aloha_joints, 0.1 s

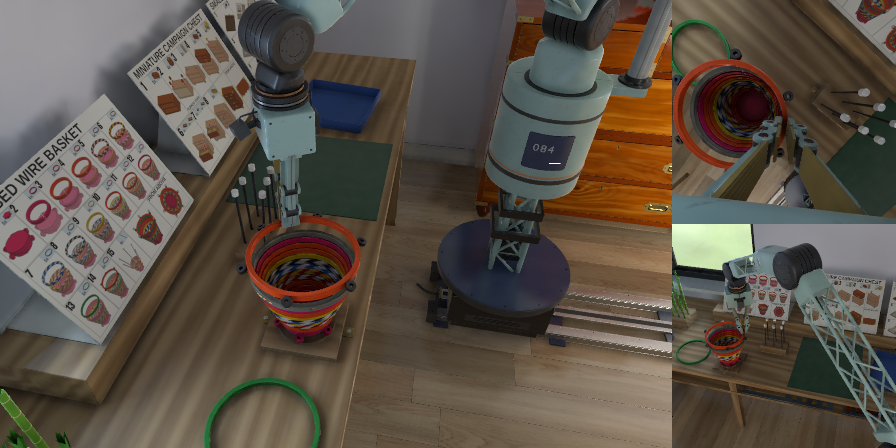R joints 37 50 70 0 60 22, 786 -582 225, 0 0 -100, -86 -51 0, 9. Torso joints 162. Base. Camera 1506 -341 859, -74 -15 -66, -20 98 0
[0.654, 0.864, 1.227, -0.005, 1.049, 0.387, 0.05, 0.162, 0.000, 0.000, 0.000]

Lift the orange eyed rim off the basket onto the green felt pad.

[0.655, 0.855, 1.215, -0.003, 1.073, 0.385, 0.00, 0.162, 0.000, 0.000, 0.000]
